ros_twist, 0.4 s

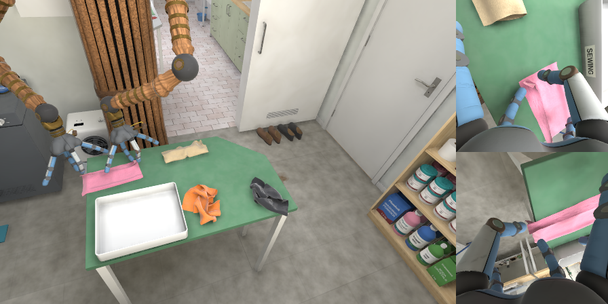R 417 -288 881, 39 19 -90, 77 46 43, 40, tips 0 -30 179, 146 0 157, 0 30 179, -143 0 160. L 412 -35 880, 44 21 -87, 73 48 49, 43, tips 0 30 179, 146 0 157, 0 -33 180, -146 0 157. Base. Camera 1378 15 1860, -64 30 -70, 34 94 9

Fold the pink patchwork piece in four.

right_twist: {linear: {x: -0.003, y: -0.012, z: 0.053}, angular: {x: -0.01, y: 0.09, z: 0.20}}
right_gripper: {position: 0.040}
right_thumb: {thumb_x: 0.000, thumb_y: 0.000, thumb_z: 0.000}
right_index: {index_x: 0.000, index_y: 0.000, index_z: 0.000}
right_middle: {middle_x: 0.000, middle_y: 0.000, middle_z: 0.000}
right_ring: {ring_x: 0.004, ring_y: 0.000, ring_z: 0.003}
left_twist: {linear: {x: -0.008, y: 0.018, z: 0.067}, angular: {x: -0.17, y: 0.19, z: 0.13}}
left_gripper: {position: 0.040}
left_thumb: {thumb_x: 0.000, thumb_y: 0.000, thumb_z: 0.000}
left_index: {index_x: 0.000, index_y: 0.000, index_z: 0.000}
left_middle: {middle_x: 0.000, middle_y: 0.000, middle_z: 0.000}
left_ring: {ring_x: 0.000, ring_y: 0.000, ring_z: 0.000}
cmd_vel: {linear: {x: 0.000, y: 0.000}, angular: {z: 0.000}}
